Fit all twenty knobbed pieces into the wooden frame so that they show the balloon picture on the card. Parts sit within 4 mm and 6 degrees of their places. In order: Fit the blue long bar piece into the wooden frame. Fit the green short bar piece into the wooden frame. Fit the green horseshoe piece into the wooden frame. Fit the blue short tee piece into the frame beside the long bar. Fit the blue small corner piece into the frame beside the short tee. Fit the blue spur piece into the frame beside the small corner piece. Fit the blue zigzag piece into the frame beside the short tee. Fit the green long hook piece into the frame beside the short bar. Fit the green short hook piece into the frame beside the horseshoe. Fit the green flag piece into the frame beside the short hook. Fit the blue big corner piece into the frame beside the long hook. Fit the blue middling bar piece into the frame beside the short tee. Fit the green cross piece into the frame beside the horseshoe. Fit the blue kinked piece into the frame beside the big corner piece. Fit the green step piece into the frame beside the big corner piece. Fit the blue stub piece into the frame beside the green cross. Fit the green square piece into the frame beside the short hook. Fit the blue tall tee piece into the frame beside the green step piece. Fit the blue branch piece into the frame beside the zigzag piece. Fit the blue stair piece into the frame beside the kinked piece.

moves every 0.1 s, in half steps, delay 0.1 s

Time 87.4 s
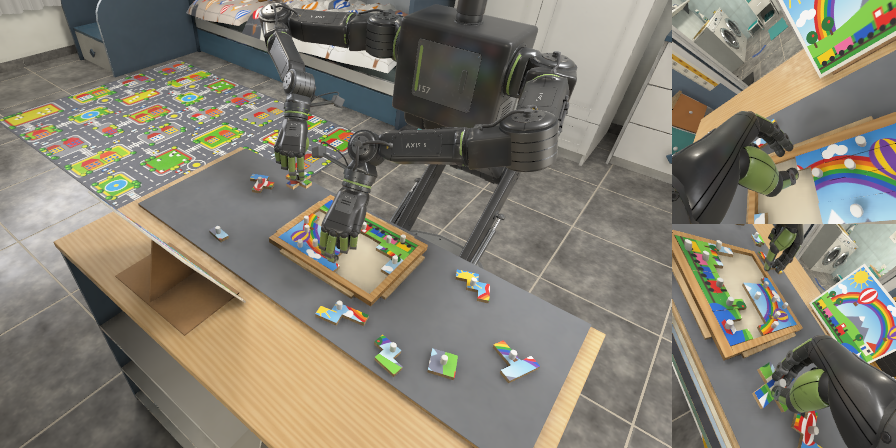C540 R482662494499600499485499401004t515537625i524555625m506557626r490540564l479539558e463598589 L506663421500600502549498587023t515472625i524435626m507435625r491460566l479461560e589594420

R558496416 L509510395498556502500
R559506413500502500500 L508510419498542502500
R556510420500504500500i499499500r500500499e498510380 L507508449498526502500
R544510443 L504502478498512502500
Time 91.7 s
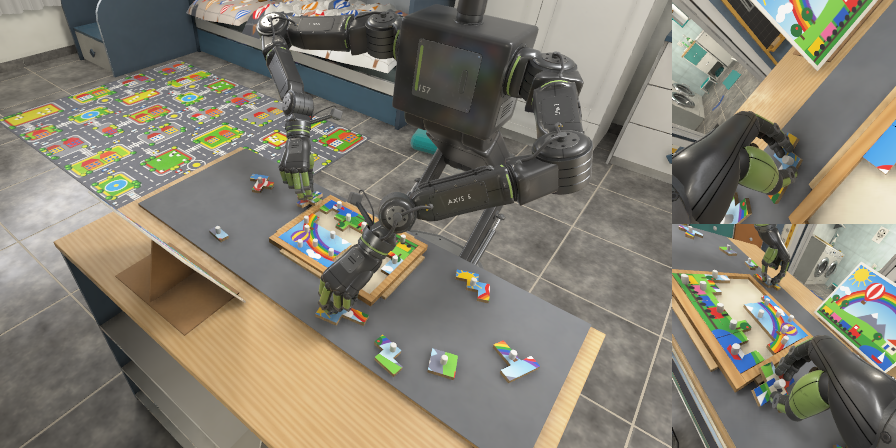C540 R487671485518597484480488403022t515528624i523565625m506565625r490540566l479539560e462604586 L508672396499600501583500556018t515470625i524437626m507436625r491460566l479461560e601601415

hold
hold
Rt500505500i500497500m500495500
hold
Ri500497500m500495500
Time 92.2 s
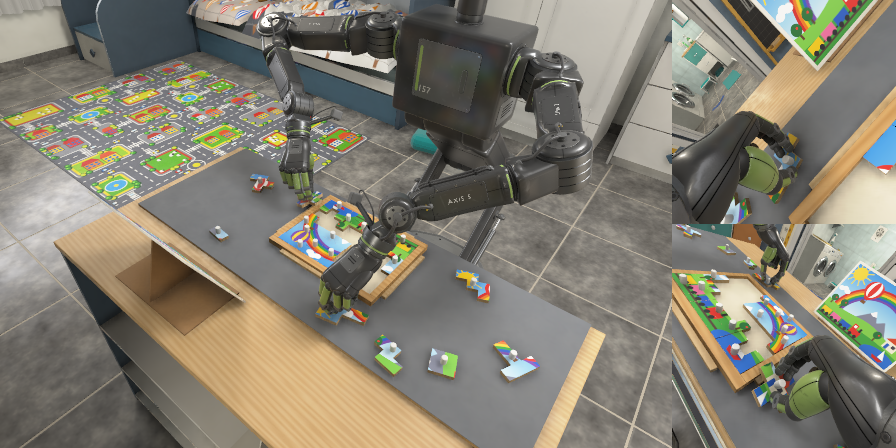C540 R487671485518597484479488403020t515529624i523565625m506565625r490540566l479539560e462604586 L508672396499600501583500556018t515470625i524437626m507436625r491460566l479461560e601601415

Rt500504500i500496500m500495500
R502498500t500504500m500495500
Rt500504500i500496500m500495500
Rt500504500i500496500m500495500
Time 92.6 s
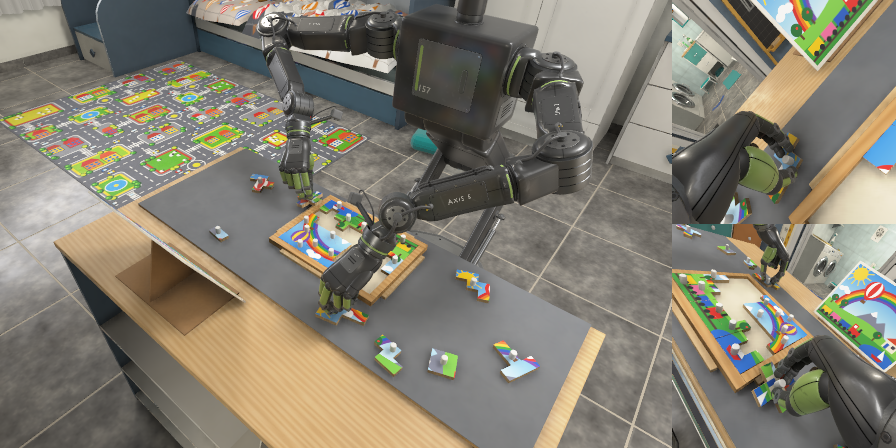C540 R487671485518597484479488403009t515535624i523560625m506558625r490540566l479539560e462604586 L508672396499600501583500556018t515470625i524437626m507436625r491460566l479461560e601601415

Rt500499500m500500499
Ri500496500m500501499
hold
Rt500505499i500501500m500497500l500500499
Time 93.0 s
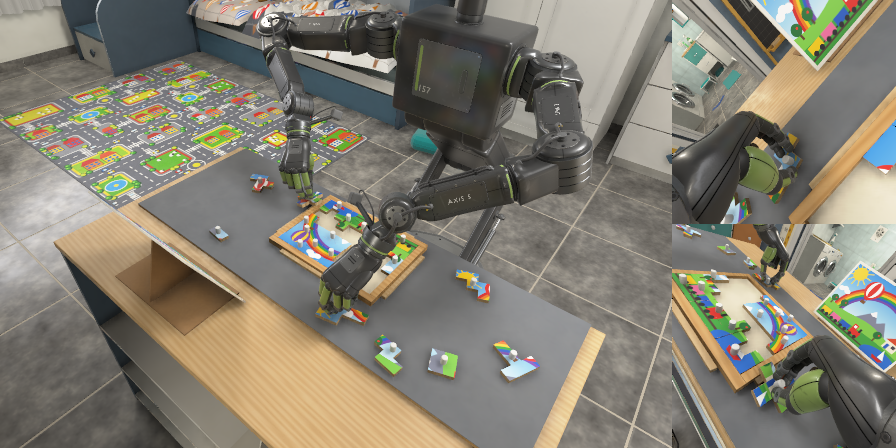C540 R487671485518597484479488403007t515534625i523556625m506556625r490540566l479539560e462604586 L508672396499600501583500556018t515470625i524437626m507436625r491460566l479461560e601601415

Rr500500499
Rr500500498l500500498
Ri500500499
Rt500503499i500499500
